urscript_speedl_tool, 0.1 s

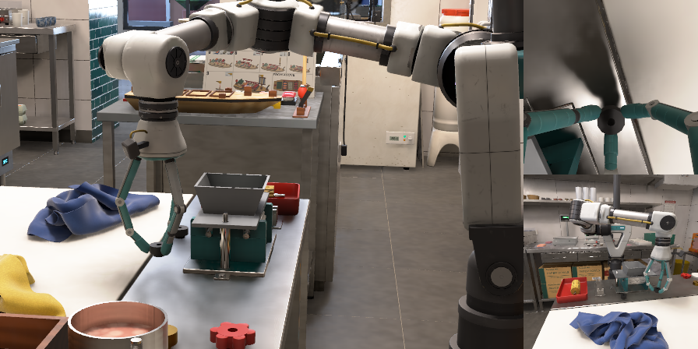R -154 424 1312, 0 100 0, -60 0 80, 24, tips 0 -18 198, 16 9 199, -16 9 199. Base. Camera 1309, 0 23 97, 100 -2 0

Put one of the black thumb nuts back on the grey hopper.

speedl(in_tool([0.003, 0.000, -0.007, 0.00, 0.00, 0.00]), a=5)
rq_move(242)
set_thumb([0.000, 0.000, 0.000])
set_index([0.000, 0.000, 0.000])
set_middle([0.000, 0.000, 0.000])
set_base([0.000, 0.000, 0.00])
